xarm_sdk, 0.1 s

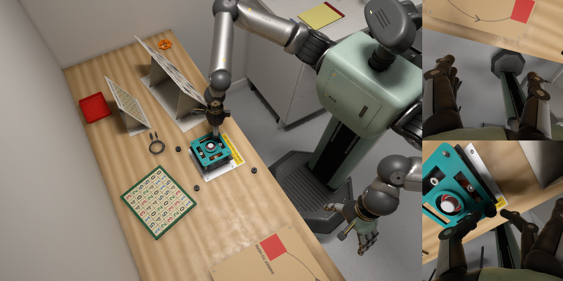R 471 -317 126, -3 -4 -100, -62 -78 5, 34, tips 0 -30 144, 23 103 128, 0 21 147, -23 103 128. L 439 282 278, 0 0 -100, 0 -100 0, 126, tips 0 76 145, 23 -74 147, 0 -74 147, -23 -74 147. Base. Camera 888 263 1222, -29 -43 -86, -80 61 -4
right.set_servo_cartesian([470.8, -317.0, 125.7, 177.2, 0.0, -38.6])
right.set_gripper_position(226)
right.move_thumb(0.0, -29.8, 144.3)
right.move_index(23.0, 103.1, 128.5)
right.move_middle(0.0, 21.5, 146.9)
right.move_ring(-23.0, 103.1, 128.5)
left.set_servo_cartesian([439.2, 281.6, 277.7, 179.8, 0.0, 0.0])
left.set_gripper_position(850)
left.move_thumb(0.0, 75.7, 144.9)
left.move_index(23.0, -74.1, 146.5)
left.move_middle(0.0, -74.1, 146.5)
left.move_ring(-23.0, -74.1, 146.5)
base.move(0.0, 0.0, 0.0)

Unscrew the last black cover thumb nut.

right.set_servo_cartesian([470.9, -316.4, 125.9, 177.2, 0.1, -68.1])
right.set_gripper_position(278)
right.move_thumb(0.0, -32.3, 145.3)
right.move_index(23.0, 103.4, 128.3)
right.move_middle(0.0, 27.0, 146.1)
right.move_ring(-23.0, 103.4, 128.3)
left.set_servo_cartesian([439.6, 281.5, 277.7, 179.8, 0.0, 0.0])
